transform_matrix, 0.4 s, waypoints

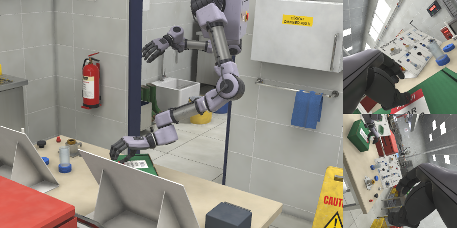R 417 -218 382, 61 27 -74, -7 95 29, 49, tips 15 15 124, 23 79 126, 5 79 125, -14 80 122, -35 80 109. L 318 448 106, 51 28 -81, -71 -40 -59, 30, tips 17 -26 124, 23 -71 126, 5 -71 125, -13 -72 121, -33 -72 109. Base. Camera -342 2070 857, 25 -92 -30, -96 -28 4
right matrix: -0.786 -0.071 0.614 0.417 0.128 0.953 0.274 -0.218 -0.605 0.294 -0.740 0.382; gripper: 0.049; thumb: 0.015 0.015 0.124; index: 0.023 0.079 0.126; middle: 0.005 0.079 0.125; ring: -0.014 0.080 0.122; little: -0.035 0.080 0.109
left matrix: 0.488 -0.706 0.513 0.318 -0.873 -0.397 0.284 0.448 0.003 -0.587 -0.810 0.106; gripper: 0.030; thumb: 0.017 -0.026 0.124; index: 0.023 -0.071 0.126; middle: 0.005 -0.071 0.125; ring: -0.013 -0.072 0.121; little: -0.033 -0.072 0.109
base: 0.000 0.000 0.000

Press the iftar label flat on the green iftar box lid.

right matrix: -0.786 -0.071 0.614 0.416 0.128 0.953 0.275 -0.218 -0.605 0.294 -0.740 0.382; ring: -0.014 0.079 0.122; little: -0.035 0.081 0.109
left matrix: 0.489 -0.706 0.512 0.283 -0.872 -0.395 0.289 0.456 -0.002 -0.588 -0.809 0.103; gripper: 0.042; thumb: 0.013 -0.015 0.125; index: 0.022 -0.071 0.126; ring: -0.013 -0.071 0.121
